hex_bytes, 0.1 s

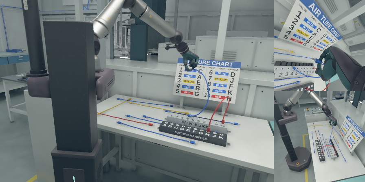R 337 223 1175, 16 96 -22, 79 0 62, 0, tips 17 36 105, 19 57 107, 6 45 62, -10 43 56, -22 42 51. Base. Camera 554, 1 29 96, 100 -2 0

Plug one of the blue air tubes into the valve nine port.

76984F9317D87307A7FF8800800800800800800800800800800800800800800800800800800
